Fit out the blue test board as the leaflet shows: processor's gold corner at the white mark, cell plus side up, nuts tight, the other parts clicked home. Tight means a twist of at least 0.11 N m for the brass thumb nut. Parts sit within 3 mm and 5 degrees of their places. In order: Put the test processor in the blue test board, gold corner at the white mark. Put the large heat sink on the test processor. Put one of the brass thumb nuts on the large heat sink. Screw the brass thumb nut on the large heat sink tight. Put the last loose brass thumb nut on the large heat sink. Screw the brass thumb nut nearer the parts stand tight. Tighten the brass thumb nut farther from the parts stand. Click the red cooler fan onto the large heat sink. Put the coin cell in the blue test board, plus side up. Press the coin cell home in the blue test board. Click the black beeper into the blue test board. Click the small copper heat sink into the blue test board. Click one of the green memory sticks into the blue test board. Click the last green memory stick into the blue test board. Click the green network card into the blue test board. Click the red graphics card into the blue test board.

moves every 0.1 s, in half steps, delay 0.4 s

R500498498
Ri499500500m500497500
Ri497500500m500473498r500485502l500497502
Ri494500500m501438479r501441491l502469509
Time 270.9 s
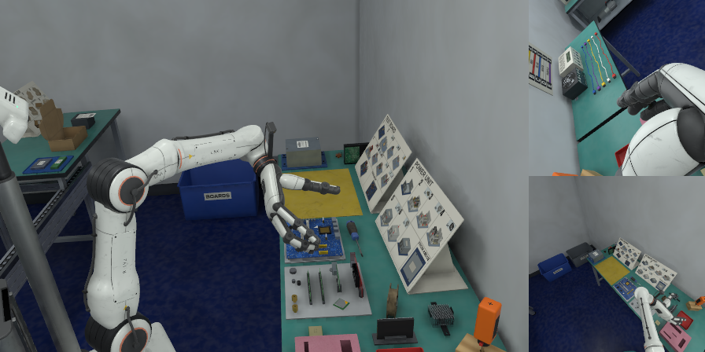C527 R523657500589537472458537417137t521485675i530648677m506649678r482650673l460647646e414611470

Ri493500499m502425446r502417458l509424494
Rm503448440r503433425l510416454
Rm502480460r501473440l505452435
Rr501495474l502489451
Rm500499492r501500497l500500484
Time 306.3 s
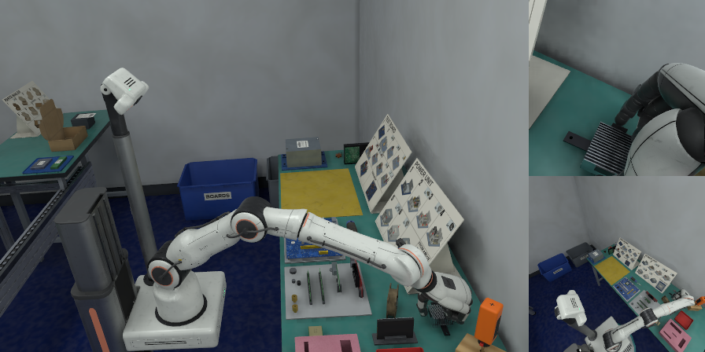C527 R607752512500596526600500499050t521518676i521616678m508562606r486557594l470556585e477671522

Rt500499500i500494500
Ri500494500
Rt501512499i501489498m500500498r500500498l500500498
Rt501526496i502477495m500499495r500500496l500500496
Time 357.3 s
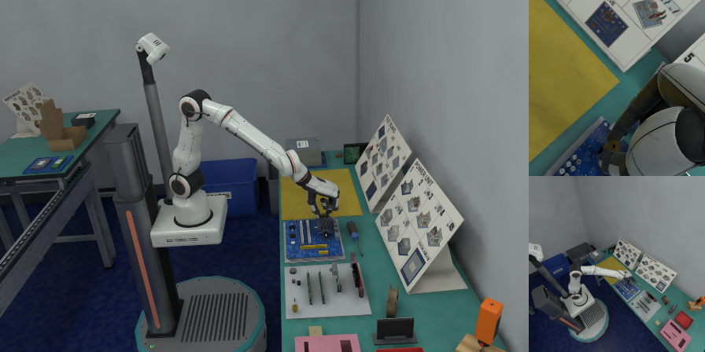C527 R536748645500600500596500527004t522547677i523582678m509563599r486558588l469558580e423637672

Rt487507500i512493500
Rt494508499i506492499
Rt502509499i499491498
Rt508511499i495490498
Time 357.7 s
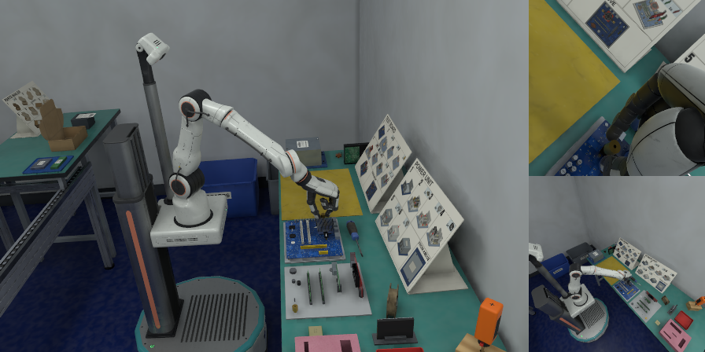C527 R536748645500600500596500527008t515545677i528585678m509563599r486558588l469558580e423637672

Rt509510499i495490498
Rt509506499i496494498
Rt510506499i496494497
Rt510506499i495494497
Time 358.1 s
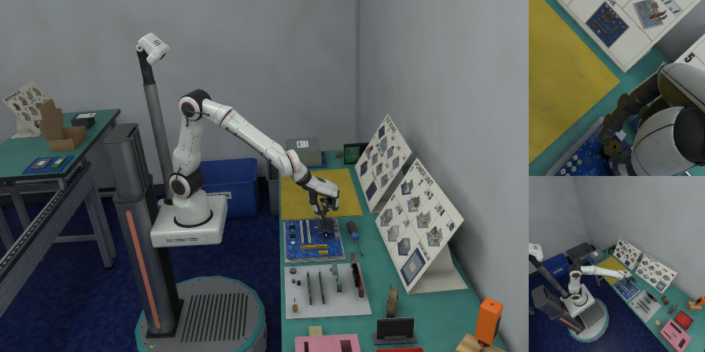C527 R536748645500600500596500527000t508554676i536574677m509563599r486558588l469558580e423637672

Rt511507498i495494497
Rt512508497i495493496
Rt512509497i495492496
Rt512510496i496491496
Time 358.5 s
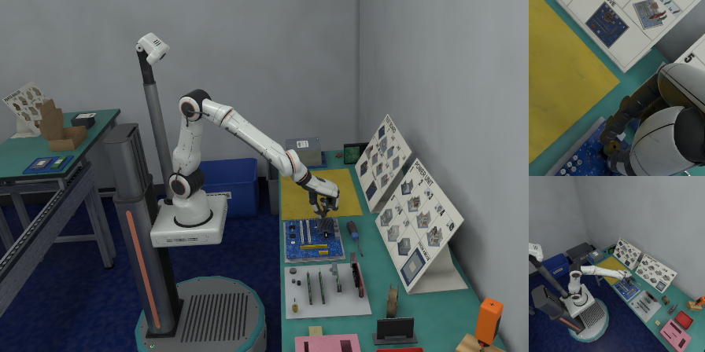C527 R536748645500600500596500527000t510553677i533576678m509563599r486558588l469558580e423637672

Rt511511497
hold
Rt503498500i499502500
Rt501495500i499504500
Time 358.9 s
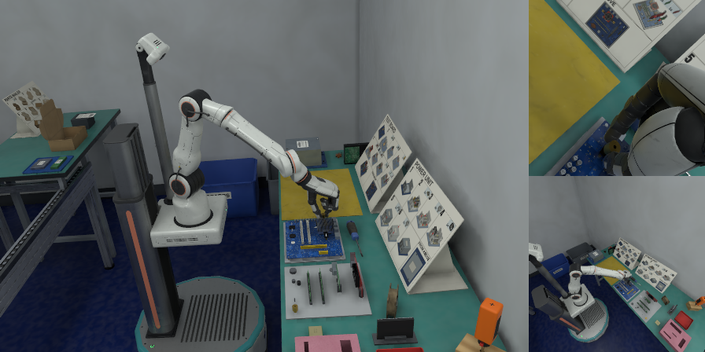C527 R536748645500600500596500527002t516549677i526580678m509563599r486558588l469558580e423637672

Rt499496500
Rt493498500i505501500
Rt487503500i511498500
Rt485507500i513494500
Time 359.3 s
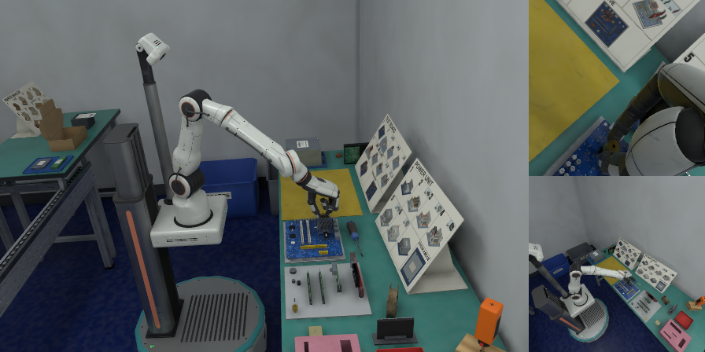C527 R536748645500600500596500527005t523547677i523583678m509563599r486558588l469558580e423637672

Rt490508499i509493499
Rt499509499i502492499
Rt506510499i496490498
Rt509510499i494489497
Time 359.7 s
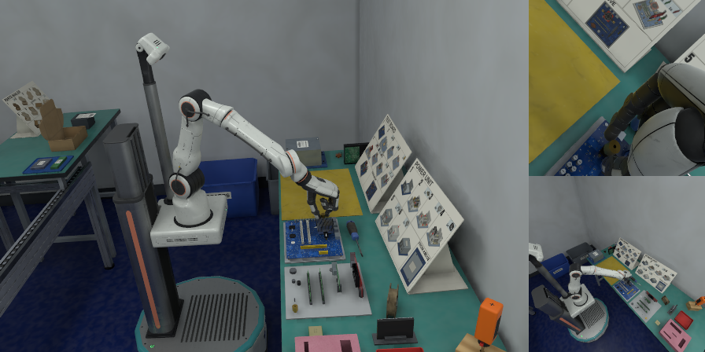C527 R536748645500600500596500527006t513546677i532583678m509563599r486558588l469558580e423637672

Rt510506500i496493498
Rt510506499i497494498
Rt510506498i496494497
Rt510507498i495493497
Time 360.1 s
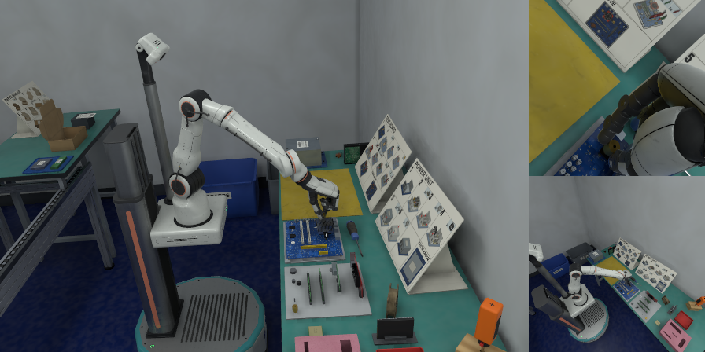C527 R536748645500600500596500527000t508554677i535575678m509563599r486558588l469558580e423637672

Rt511507497i495493496
Rt512508497i495492496
Rt512510497i495491496
Rt511511497
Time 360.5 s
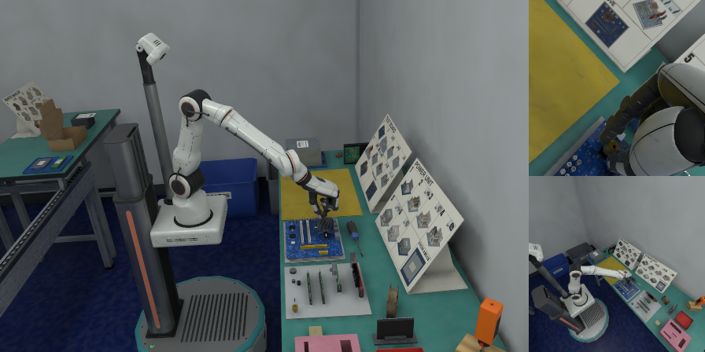C527 R536748645500600500596500527000t511552677i532577678m509563599r486558588l469558580e423637672

hold
Rt505500500i499501500
Rt502497500i499503500
Rt500496499i499504499
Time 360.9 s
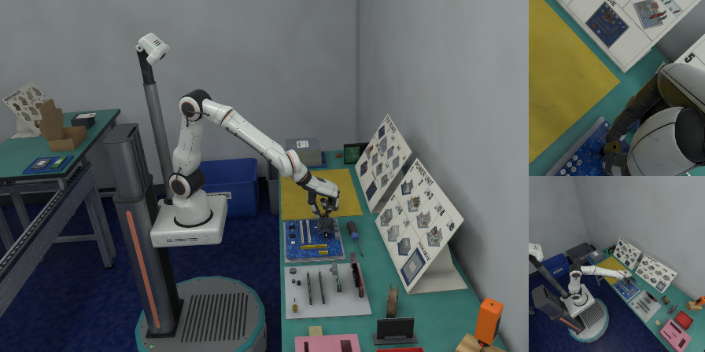C527 R536748645500600500596500527003t518548677i524581678m509563599r486558588l469558580e423637672

Rt496497499i503502499
Rt490501500i510499500
Rt485506500i513495500
Rt487508500i511493500
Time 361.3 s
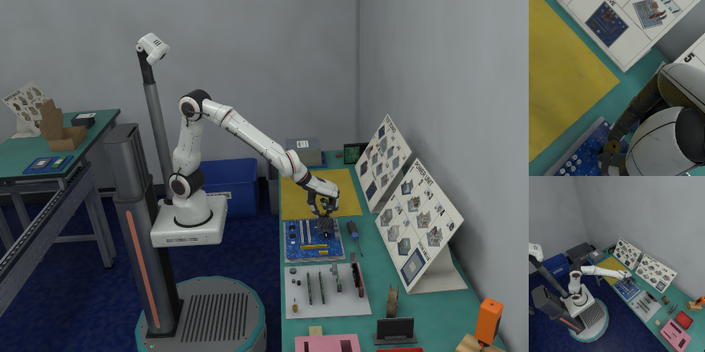C527 R536748645500600500596500527007t522546677i522584678m509563599r486558588l469558580e423637672

Rt495508500i504493500
Rt504509499i498491498
Rt509511499i495489497
Rt510507499i495493498
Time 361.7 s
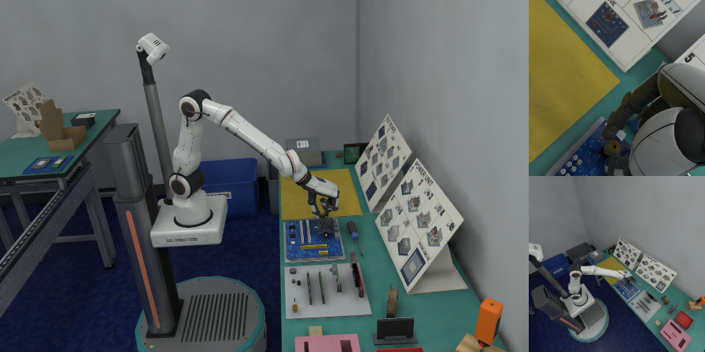C527 R536748645500600500596500527003t509548677i535581678m509563599r486558588l469558580e423637672

Rt510506499
Rt510506499
Rt510507498i496493497
Rt511507497i495493496
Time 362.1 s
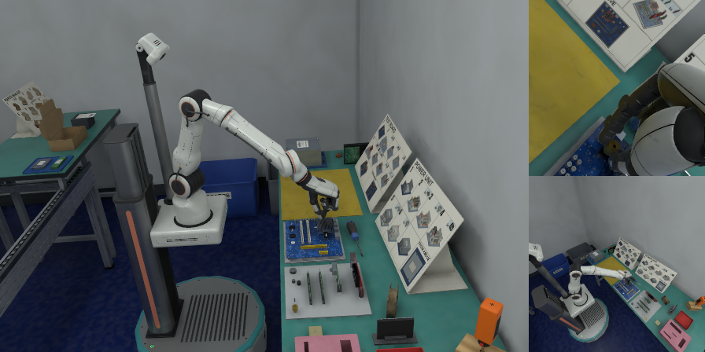C527 R536748645500600500596500527000t508555677i535575678m509563599r486558588l469558580e423637672

R498500500t511508497i494493496
Rt511509497i495491496
Rt511510497i496490497
Rt510512497
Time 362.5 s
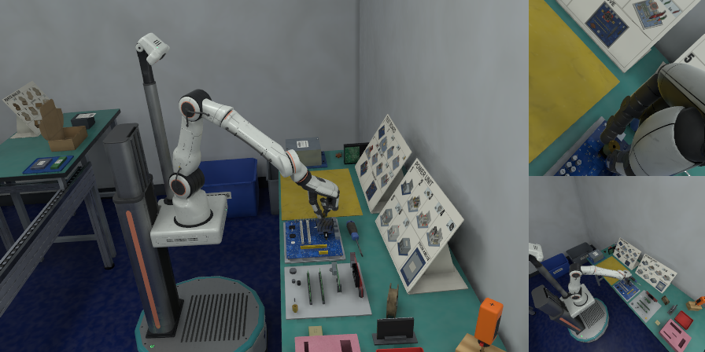C527 R536748645500600500596500527000t512551677i531578679m509563599r486558588l469558580e423637672

Rt505500500i499500500
Rt503498499i500502499
Rt502496499i499504499
Rt499497499i501503499
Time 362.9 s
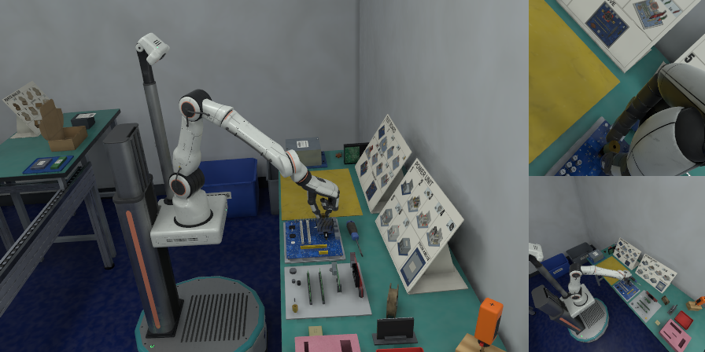C527 R536748645500600500596500527003t519548677i523581679m509563599r486558588l469558580e423637672

Rt492499500i507501500
Rt486504500i512497500
Rt486508500i513493500
Rt492509500i507492500
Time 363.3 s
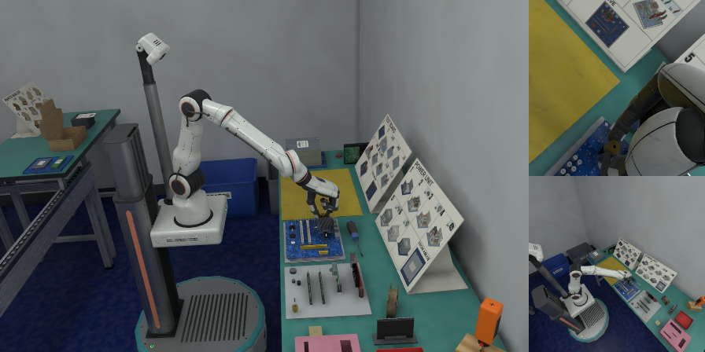C527 R536748645500600500596500527008t522545676i522584678m509563599r486558588l469558580e423637672

Rt501509500i500491499
Rt507510499i495490497
Rt510510499i495490497
Rt510506499i496493498
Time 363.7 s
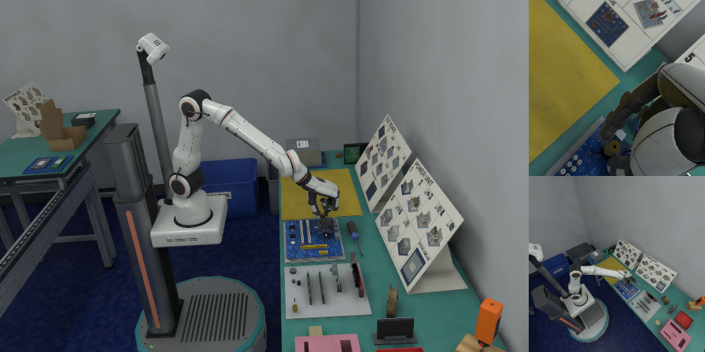C527 R536748645500600500596500527001t507549676i537580678m509563599r486558588l469558580e423637672

Rt510506499
Rt511507498i496493497
Ri495493496
Rt511508497i495493496
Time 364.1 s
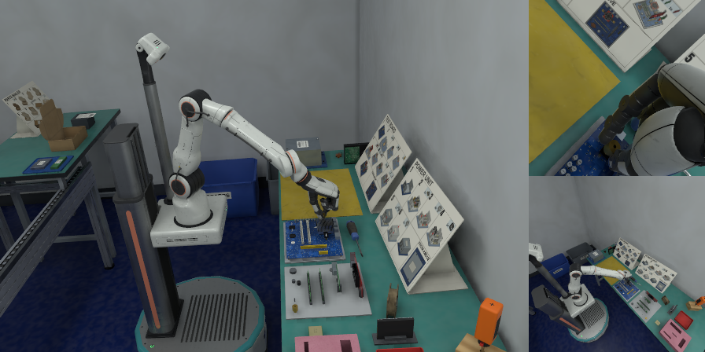C527 R536748645500600500596500527000t509554677i534575678m509563599r486558588l469558580e423637672

Rt511509497i495492496
Rt510510496i495490496
Rt509511497
Rt508512497i499489497
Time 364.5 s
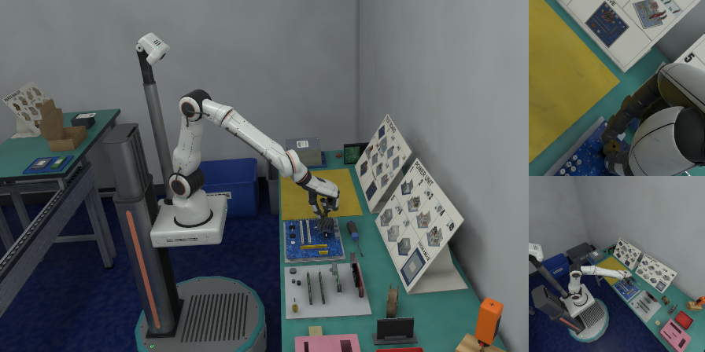C527 R536748645500600500596500527000t513551677i530579678m509563599r486558588l469558580e423637672

Rt503499500i499502500
Rt502496500i499504500
Rt501496499i500504499
Rt495498500i504502500
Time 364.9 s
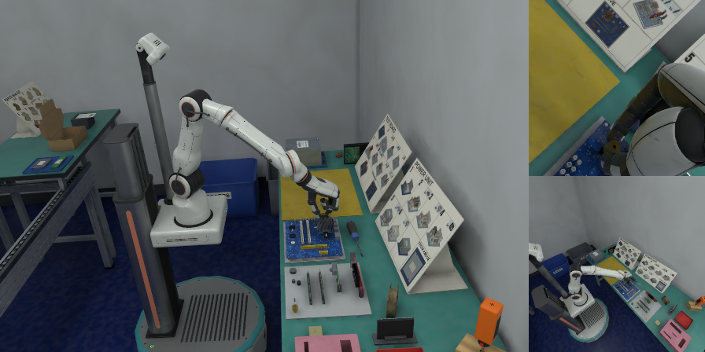C527 R536748645500600500596500527003t520548677i523581678m509563599r486558588l469558580e423637672

Rt489502500i511499500
Rt485506500i513494500
Rt489508500i510492500
Rt497508499i503492499
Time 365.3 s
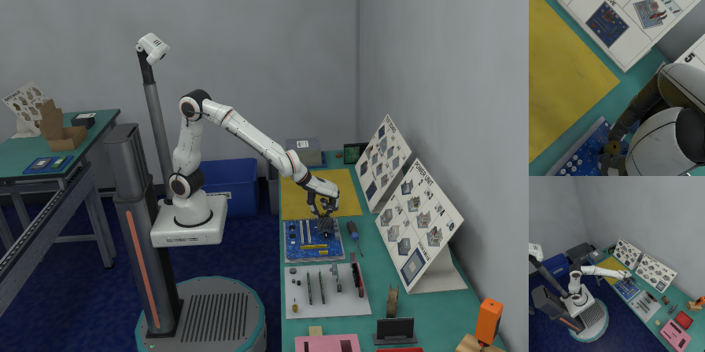C527 R536748645500600500596500527008t522544676i523584678m509563599r486558588l469558580e423637672

Rt505510499i497491498
Rt509510499i494490497
Rt510506500i495493498
Rt510506499
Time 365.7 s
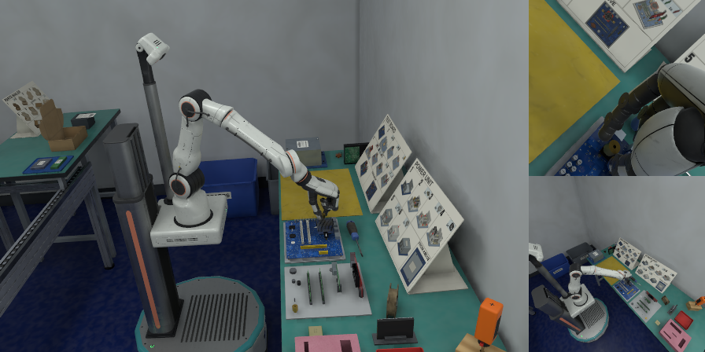C527 R536748645500600500596500527000t506551677i537578678m509563599r486558588l469558580e423637672

Ri496493497
Rt511506498i496493497
Rt512507497i495493496
Rt513508497i495492496
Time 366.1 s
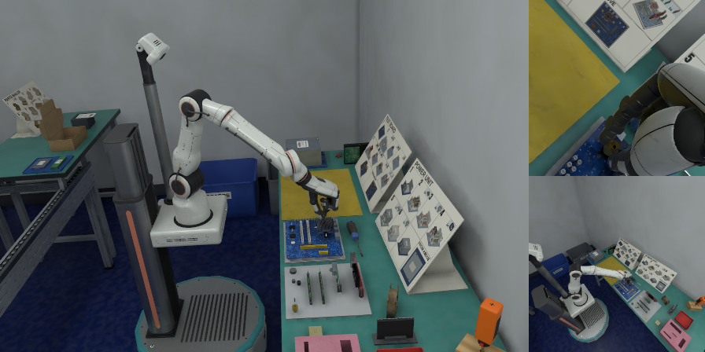C527 R536748645500600500596500527000t509554677i534576678m509563599r486558588l469558580e423637672

Rt513509497i495491496
Ri496490496
Rt508512496
Rt502500500i499500500
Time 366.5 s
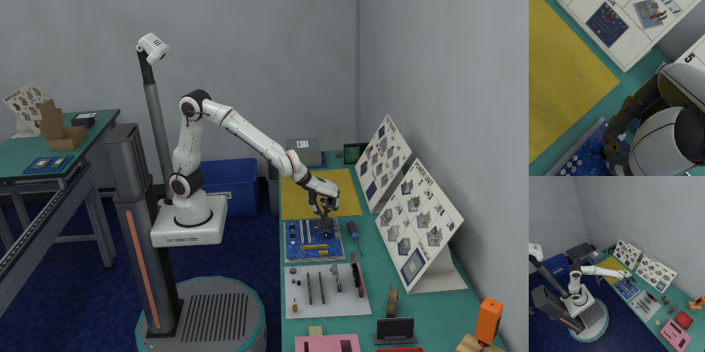C527 R536748645500600500596500527000t513550676i529579678m509563599r486558588l469558580e423637672

Rt501497500i499503500
Rt501496500i500504500
Rt497497500i502503500
Rt491500500i508500500
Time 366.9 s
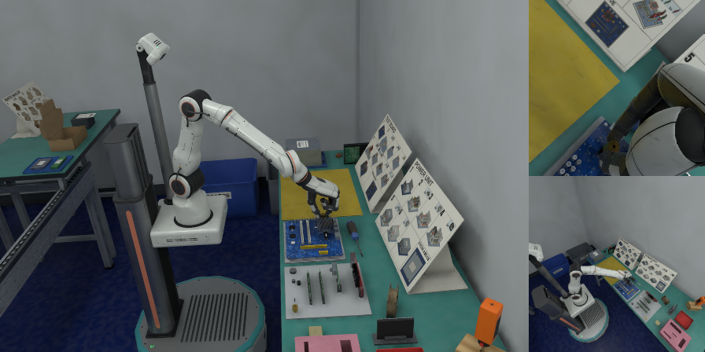C527 R536748645500600500596500527003t522548677i523581678m509563599r486558588l469558580e423637672

Rt486504500i513496500
Rt487508500i512493500
Rt494508499i506493499
Rt502509499i499491498
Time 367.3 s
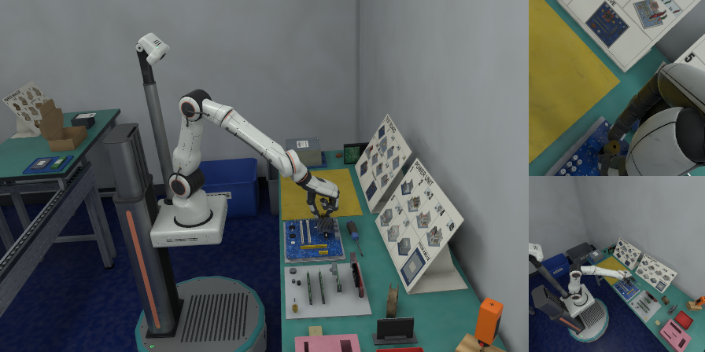C527 R536748645500600500596500527009t520544677i524585678m509563599r486558588l469558580e423637672

Rt508510499i495489497
Rt509510499i495490497
Rt509506499i496494498
Rt510506499i496494498
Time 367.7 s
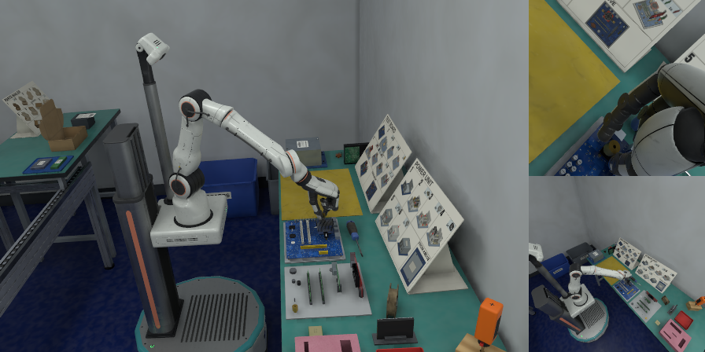C527 R536748645500600500596500527000t507552676i537577678m509563599r486558588l469558580e423637672

Rt511506498i496494497
Rt511507498i495494497
Rt512508497i495493496
Rt512509497i494492496
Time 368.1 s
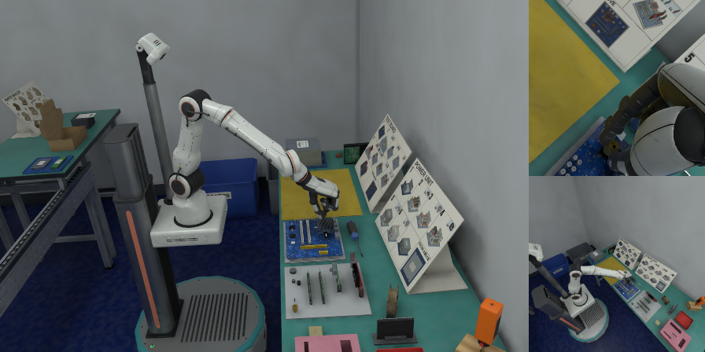C527 R536748645500600500596500527000t509554677i534575678m509563599r486558588l469558580e423637672

Rt512510497i495491496
Rt511511497
hold
Rt502498499i500502500
